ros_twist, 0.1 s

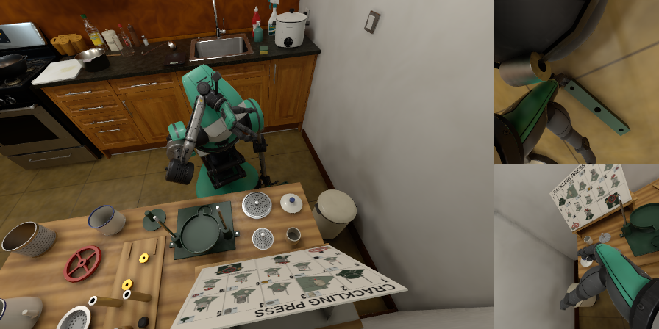R 450 74 1102, 37 86 -37, 84 -47 -27, 96, tips 15 -12 123, 21 106 124, 4 106 125, -13 107 122, -28 104 102. L 208 371 70, 13 77 -62, -1 62 78, 96, tips 15 36 106, 21 -129 107, 4 -131 108, -12 -130 104, -31 -125 83. Base. Camera 967 -187 1566, -58 24 -78, 45 89 -5

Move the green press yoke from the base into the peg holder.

right_twist: {linear: {x: 0.000, y: 0.000, z: 0.000}, angular: {x: 0.00, y: 0.00, z: 0.00}}
right_gripper: {position: 0.096}
right_thumb: {thumb_x: 0.000, thumb_y: 0.000, thumb_z: 0.000}
right_index: {index_x: 0.000, index_y: 0.000, index_z: 0.000}
right_middle: {middle_x: 0.000, middle_y: 0.000, middle_z: 0.000}
right_ring: {ring_x: 0.000, ring_y: 0.000, ring_z: 0.000}
right_little: {little_x: 0.000, little_y: 0.000, little_z: 0.000}
left_twist: {linear: {x: 0.000, y: 0.000, z: 0.000}, angular: {x: 0.00, y: 0.00, z: 0.00}}
left_gripper: {position: 0.096}
left_thumb: {thumb_x: 0.000, thumb_y: 0.000, thumb_z: 0.000}
left_index: {index_x: 0.000, index_y: 0.000, index_z: 0.000}
left_middle: {middle_x: 0.000, middle_y: 0.000, middle_z: 0.000}
left_ring: {ring_x: 0.000, ring_y: 0.000, ring_z: 0.000}
left_little: {little_x: 0.000, little_y: 0.000, little_z: 0.000}
cmd_vel: {linear: {x: -0.012, y: 0.011}, angular: {z: 0.00}}
